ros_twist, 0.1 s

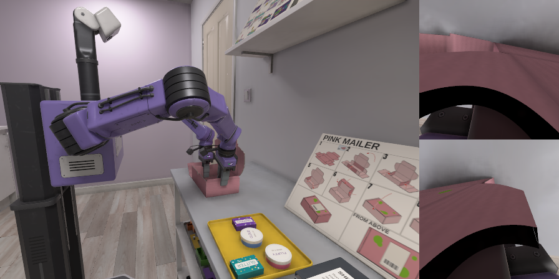R 511 -94 65, 0 29 -96, 1 -96 -29, 25. L 511 127 15, 1 0 -100, 1 -100 0, 7. Base. Camera 211 -817 362, 32 93 -16, 95 -32 0

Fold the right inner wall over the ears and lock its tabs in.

right_twist: {linear: {x: 0.000, y: 0.000, z: 0.000}, angular: {x: 0.00, y: 0.00, z: 0.00}}
right_gripper: {position: 0.008}
left_twist: {linear: {x: 0.000, y: 0.000, z: 0.000}, angular: {x: 0.00, y: 0.00, z: 0.00}}
left_gripper: {position: 0.000}
cmd_vel: {linear: {x: 0.000, y: 0.000}, angular: {z: 0.00}}
